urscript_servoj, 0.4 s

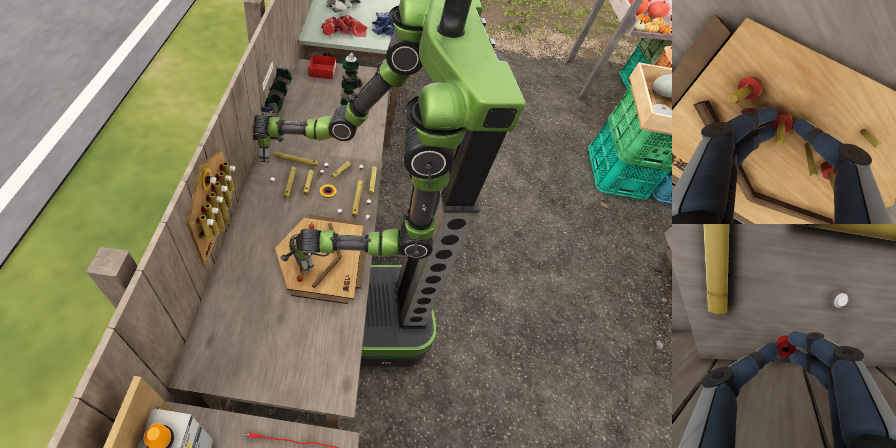R joints 15 23 58 -37 -69 -96, 597 -412 867, 6 5 -100, -5 100 5, 10, tips 0 -14 144, 12 13 146, -12 13 146. L joints -8 -12 94 31 -59 122, 411 133 831, -2 4 -100, 58 -81 -5, 18, tips 0 19 145, 12 -16 147, -12 -16 147. Torso joints 773. Base. Camera 346 1009 2225, -4 -61 -79, -100 1 4
servoj([0.2576, 0.4037, 1.0093, -0.6441, -1.2095, -1.6782]) # right
rq_move(234) # right
set_thumb([0.000, -0.014, 0.144]) # right
set_index([0.012, 0.013, 0.146]) # right
set_middle([-0.012, 0.013, 0.146]) # right
servoj([-0.1325, -0.2045, 1.6441, 0.5404, -1.0264, 2.1331]) # left
rq_move(218) # left
set_thumb([0.000, 0.019, 0.145]) # left
set_index([0.012, -0.016, 0.147]) # left
set_middle([-0.012, -0.016, 0.147]) # left
set_torso([0.773])
set_base([0.000, 0.000, 0.0000])

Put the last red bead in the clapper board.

servoj([0.0965, 0.2527, 1.3437, -0.5023, -1.7288, -1.2234]) # right
rq_move(255) # right
set_thumb([0.000, -0.004, 0.141]) # right
set_index([0.012, 0.005, 0.143]) # right
set_middle([-0.012, 0.003, 0.142]) # right
servoj([-0.0453, -0.2623, 1.8855, 0.5906, -1.3553, 1.9514]) # left
rq_move(194) # left
set_thumb([0.000, 0.023, 0.145]) # left
set_index([0.012, -0.023, 0.147]) # left
set_middle([-0.012, -0.024, 0.147]) # left
set_base([0.000, 0.000, -0.0001])
